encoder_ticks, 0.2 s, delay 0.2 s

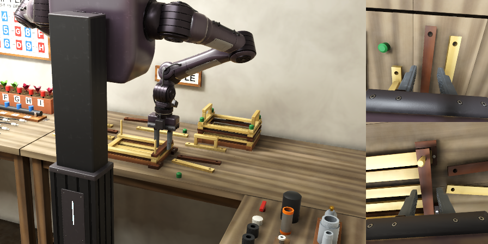R joints 70 32 -115 114 -63 -29 -12, 288 -101 855, 0 0 -100, 2 -100 0, 38. L joints 80 53 -121 86 -51 -4 33, 450 339 842, 0 0 -100, 100 -1 0, 41. Torso joints 849. Base. Camera -1244 -744 1535, 89 33 -33, 36 -93 4
2849,2408,737,3344,1333,1715,1911,38,2964,2655,670,3031,1469,2006,2419,41,849,0,0,2048

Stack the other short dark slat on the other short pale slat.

2875,2458,760,3392,1298,1733,2039,38,2963,2654,670,3030,1470,2006,2419,41,850,0,0,2048
